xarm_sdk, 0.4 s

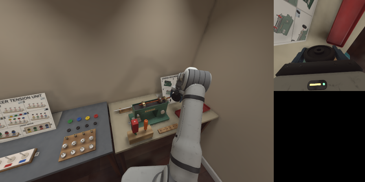R 663 -241 156, 0 0 -100, -73 -68 0, 87. Base. Camera 10 146 767, 79 -3 -62, -4 -100 0
arm.set_servo_cartesian([662.9, -241.0, 155.8, -179.8, 0.2, -47.0])
arm.set_gripper_position(675)
base.move(0.0, 0.0, 0.0)

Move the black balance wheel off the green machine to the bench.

arm.set_servo_cartesian([671.5, -249.3, 98.6, -180.2, -0.4, -14.3])
arm.set_gripper_position(580)
base.move(-0.1, 0.0, 0.0)
